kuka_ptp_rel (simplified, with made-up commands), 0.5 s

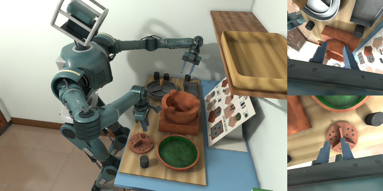R joints 107 54 -110 128 -94 77 -102, 384 -200 130, 15 -1 -99, -8 -100 0, 28. L joints 83 30 -65 37 -70 109 -81, 568 238 194, -28 -61 -75, 96 -17 -22, 42. Torso joints 386. Base. Camera 509 -900 876, -15 78 -61, 98 17 -2

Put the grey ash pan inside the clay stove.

R: PTP_REL {A1 -1.85, A2 3.36, A3 -4.41, A4 1.45, A5 -6.64, A6 -3.66, A7 0.55}
L: PTP_REL {A1 -1.16, A2 3.64, A3 -6.82, A4 -1.10, A5 -13.45, A6 -12.54, A7 -7.83}
SET_torso({t1 -0.9})
